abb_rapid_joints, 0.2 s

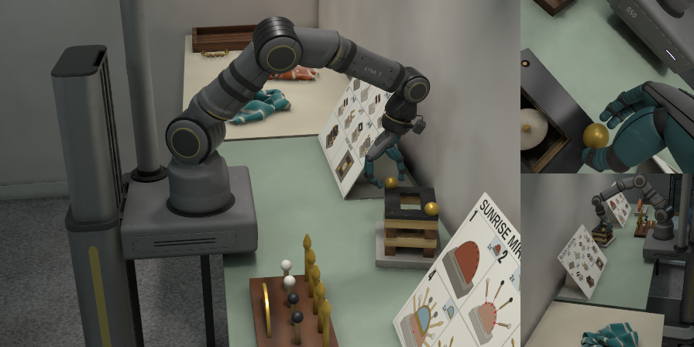R joints 24 36 33 88 -14 78 -159, 476 2 142, 34 -5 -94, -93 14 -34, 36, tips 13 15 104, 17 63 105, 3 64 105. Torso joints 555. Base. Camera 100 -1430 836, 6 91 -42, 100 -8 -3
MoveAbsJ [23.5,36.1,33.3,87.9,-14.4,78.2,-158.8], vmax, fine, tool0;
g_MoveTo 36.0;
Set_thumb [13.1,14.9,104.3];
Set_index [17.3,63.4,104.9];
Set_middle [3.3,63.7,105.2];
Set_torso [555.2];
Set_base [0.0,0.0,0.0];

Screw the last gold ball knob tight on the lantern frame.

MoveAbsJ [23.4,36.0,33.1,88.3,-14.8,77.6,-158.6], vmax, fine, tool0;
g_MoveTo 34.6;
Set_thumb [13.0,16.4,104.3];
Set_index [17.3,62.3,104.9];
Set_middle [3.3,63.0,104.9];
Set_base [-0.1,0.0,0.0];
